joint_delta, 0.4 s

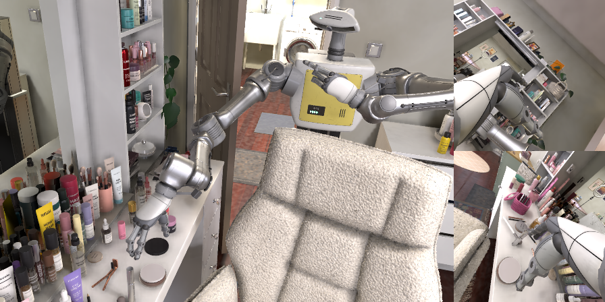R joints 50 42 -32 56 29 -66 47, 802 -506 150, 1 -2 -100, 85 -52 2, 104, tips 9 -10 133, 26 112 135, 7 113 135, -11 44 72. L joints 94 56 -82 117 -112 -38 -65, 352 -87 596, -73 -65 21, -68 63 -37, 74, tips 9 10 133, 16 -112 134, 7 -47 81, -11 -43 72. Torso joints 735. Camera 1656 -189 921, -88 -12 -45, -16 98 6

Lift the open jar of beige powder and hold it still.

R494479490452501555488500t500500500m500500500r500500500 L395360581449822518242499t500500500i500500501m500500500r500500499 T502
